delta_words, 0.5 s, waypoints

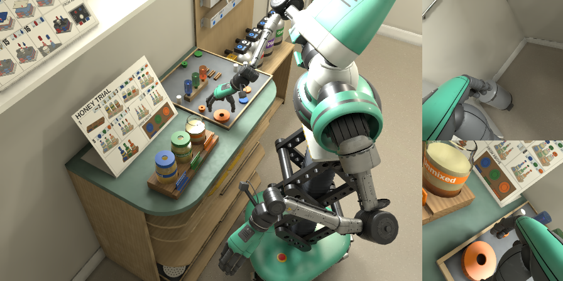R 38 1221 1275, -1 100 0, -99 -1 11, 83, tips 15 -2 124, 24 95 125, 6 96 125, -10 40 66, -21 39 59. L 72 1113 550, 1 100 -1, 79 0 61, 96, tips 15 12 123, 21 -106 124, 4 -106 125, -12 -107 122, -28 -104 102. Base. Camera 2083, 0 74 67, 100 1 0

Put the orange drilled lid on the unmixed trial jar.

R right 1 down 35 away 2 tipaway 0 open 1t500500500i500500500m500500500r500500499l500500500 L right 0 B500500500
